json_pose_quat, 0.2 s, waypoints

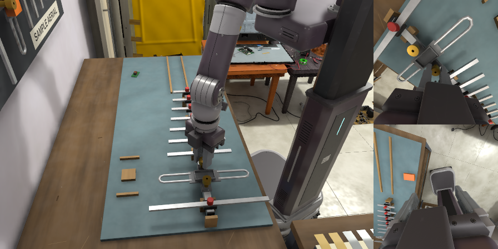R 343 67 260, 0 0 -100, 0 -100 0, 94. L -163 603 89, 0 -1 -100, 98 22 0, 22. Base. Camera -612 948 667, 65 -42 -63, -53 -85 2
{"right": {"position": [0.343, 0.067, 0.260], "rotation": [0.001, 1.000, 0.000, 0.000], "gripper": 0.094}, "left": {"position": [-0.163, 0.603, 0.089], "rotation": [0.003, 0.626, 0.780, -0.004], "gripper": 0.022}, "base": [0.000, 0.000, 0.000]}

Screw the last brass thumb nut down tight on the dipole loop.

{"right": {"position": [0.343, 0.068, 0.260]}, "left": {"rotation": [0.003, 0.713, 0.701, -0.004], "gripper": 0.000}}
